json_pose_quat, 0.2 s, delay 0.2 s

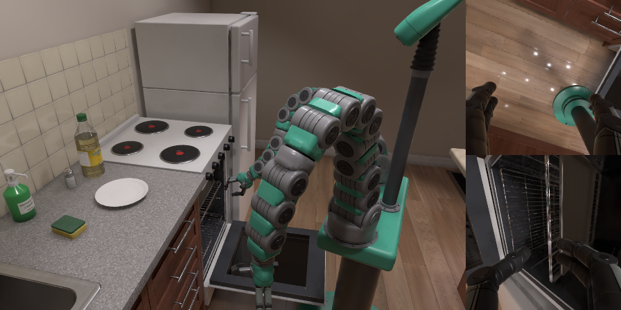R 716 -100 639, 70 17 -70, 67 17 72, 36, tips 0 -27 146, 12 26 146, -12 26 147. L 214 633 858, 3 2 -100, 55 -84 0, 126, tips 0 75 145, 12 -74 147, -12 -74 147. Camera -48 1257 1670, 43 -78 -46, -88 -48 -1
{"right": {"position": [0.716, -0.100, 0.639], "rotation": [0.241, 0.565, 0.727, 0.307], "gripper": 0.036, "thumb": [0.000, -0.027, 0.146], "index": [0.012, 0.026, 0.146], "middle": [-0.012, 0.026, 0.147]}, "left": {"position": [0.214, 0.633, 0.858], "rotation": [0.006, -0.958, -0.285, -0.018], "gripper": 0.126, "thumb": [0.000, 0.075, 0.145], "index": [0.012, -0.074, 0.147], "middle": [-0.012, -0.074, 0.147]}}

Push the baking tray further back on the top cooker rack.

{"right": {"position": [0.666, -0.113, 0.656], "rotation": [0.230, 0.565, 0.734, 0.298], "index": [0.012, 0.027, 0.146], "middle": [-0.012, 0.027, 0.146]}, "left": {"rotation": [0.007, -0.958, -0.285, -0.018], "index": [0.012, -0.075, 0.146]}}
